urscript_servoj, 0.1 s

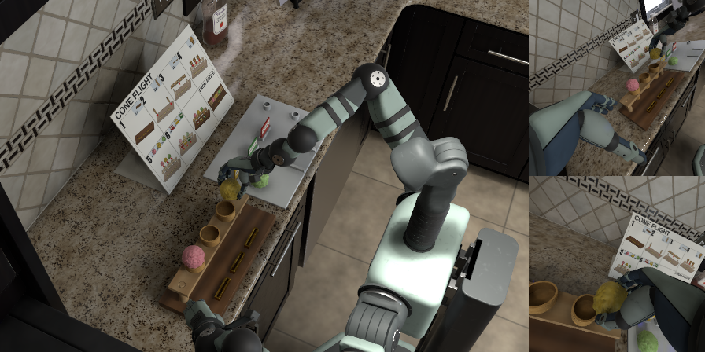R joints 132 23 65 109 58 9 22, 539 -40 176, 13 39 -91, 96 -29 1, 50, tips 13 8 105, 18 70 106, 3 71 105, -11 65 102. L joints 167 81 56 107 84 -36 -64, 382 332 258, -14 -39 -91, -94 33 0, 81, tips 13 10 103, 18 -89 104, 3 -90 105, -11 -90 102. Torso joints 738. Base. Camera 64 819 1506, 25 -56 -79, -90 -43 2
servoj([2.2980, 0.4049, 1.1361, 1.9087, 1.0144, 0.1569, 0.3775]) # right
rq_move(96) # right
set_thumb([0.013, 0.008, 0.105]) # right
set_index([0.018, 0.070, 0.106]) # right
set_middle([0.003, 0.071, 0.105]) # right
set_ring([-0.011, 0.065, 0.102]) # right
servoj([2.9099, 1.4217, 0.9858, 1.8631, 1.4692, -0.6361, -1.1111]) # left
rq_move(0) # left
set_thumb([0.013, 0.010, 0.103]) # left
set_index([0.018, -0.089, 0.104]) # left
set_middle([0.003, -0.090, 0.105]) # left
set_ring([-0.011, -0.090, 0.102]) # left
set_torso([0.738])
set_base([0.000, 0.000, 0.0000])

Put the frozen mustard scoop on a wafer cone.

servoj([2.2953, 0.2970, 1.1730, 1.8003, 0.9776, 0.0874, 0.3321]) # right
rq_move(142) # right
set_thumb([0.013, 0.014, 0.104]) # right
set_index([0.018, 0.065, 0.106]) # right
set_middle([0.003, 0.069, 0.105]) # right
set_base([0.000, 0.000, 0.0002])
